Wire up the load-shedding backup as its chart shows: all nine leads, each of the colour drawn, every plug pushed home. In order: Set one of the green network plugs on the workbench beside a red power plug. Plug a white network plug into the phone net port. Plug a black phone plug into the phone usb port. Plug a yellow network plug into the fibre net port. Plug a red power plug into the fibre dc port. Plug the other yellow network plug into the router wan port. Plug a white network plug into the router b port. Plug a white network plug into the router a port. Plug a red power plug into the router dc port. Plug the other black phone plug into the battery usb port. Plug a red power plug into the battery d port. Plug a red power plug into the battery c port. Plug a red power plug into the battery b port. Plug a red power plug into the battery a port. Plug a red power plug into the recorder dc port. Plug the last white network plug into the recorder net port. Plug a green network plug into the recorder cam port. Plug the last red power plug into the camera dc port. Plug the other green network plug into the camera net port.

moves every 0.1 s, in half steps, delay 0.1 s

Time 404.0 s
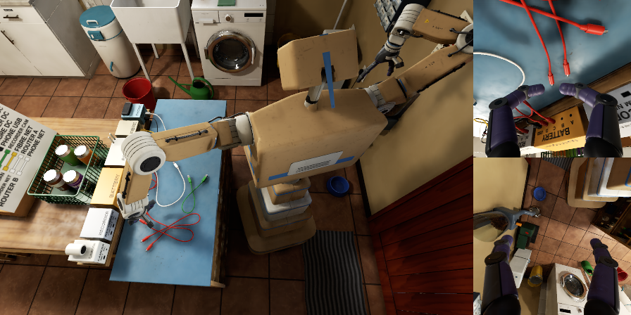C561 R650702460500600500403500476126t500426646i500574647e677625413 L394754324482597517431500427021t500519630i500481630e435640331

L501496511 B495502500
L502496513 B494502500
L502498513 B493502500
L502498513 B493502500
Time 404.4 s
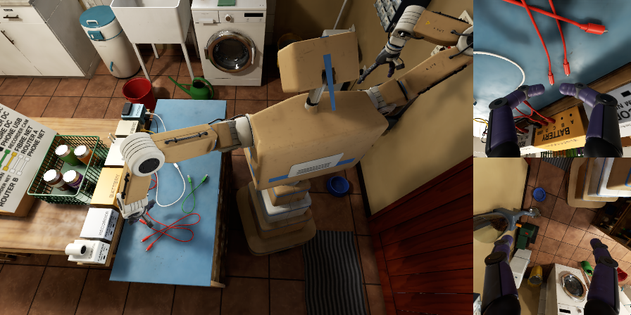C561 R650702458500600500403500476126t500426646i500574647e676625410 L394754324482597517431500427021t500519630i500481630e434639330

L502498515 B493502500
L503496518 B492502500
L503496518 B491503500
L504498517 B491503500
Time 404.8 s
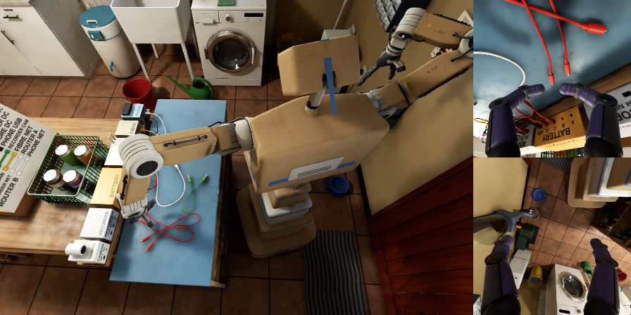C561 R650702455500600500403500476126t500426646i500574647e676625407 L394754324482597517431500427021t500519630i500481630e434638328

L503498518 B490503500
L501498520 B490503500
L503498521 B489503500
L503498524 B488503500
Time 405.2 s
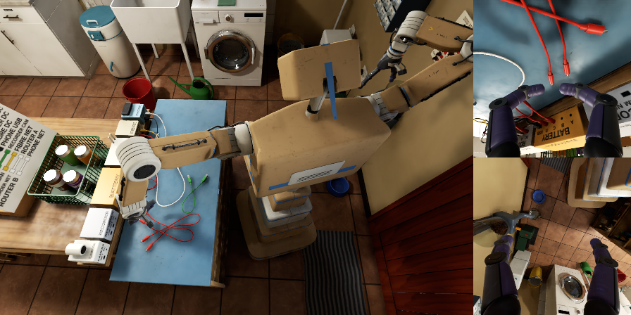C561 R650702450500600500403500476126t500426646i500574647e676625403 L394754324482597517431500427021t500519630i500481630e433637325

L503496524 B488504500
L503496524 B488504500
L502498525 B487504500
L503498527 B487504500
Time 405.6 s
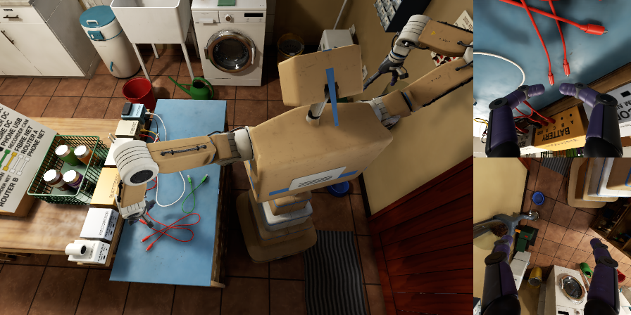C561 R649702445500600500403500476126t500426646i500574647e676625397 L394754324482597517431500427021t500519630i500481630e433636322

L503498527 B486504500
L502498528 B486504500
L505498528 B486504500
L503498530 B485504500
